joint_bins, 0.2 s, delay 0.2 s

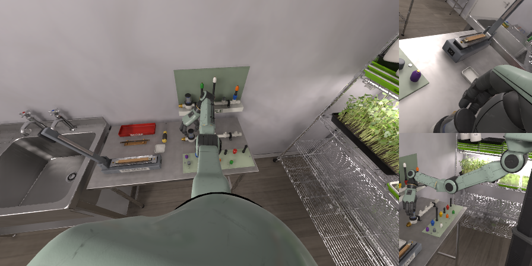R joints -23 52 43 35 -109 -107, 611 337 104, 0 0 -100, -73 68 0, 52, tips 19 21 148, 31 91 150, 8 91 150, -14 48 79. Torso joints 703. Base. Head 25 51. Camera 99 33 818, 57 26 -78, 42 -91 0

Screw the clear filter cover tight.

129 126 132 129 128 132 85 128 133 128 128 123 128 128 123 128 128 128 128 128 128 128 128 128 128
